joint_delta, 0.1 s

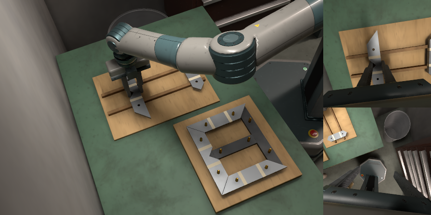R joints 108 19 -73 128 -62 97 -67, 361 -35 293, 0 0 -100, 0 -100 0, 128. L joints 97 46 -113 78 -81 74 -33, 691 398 35, 0 0 -100, -88 -47 0, 32. Torso joints 645. Base. Camera 448 1058 998, 12 -52 -84, -99 -12 -7

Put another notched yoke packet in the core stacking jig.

R500500500502500500501500 L519506505510505520502490 B500500500
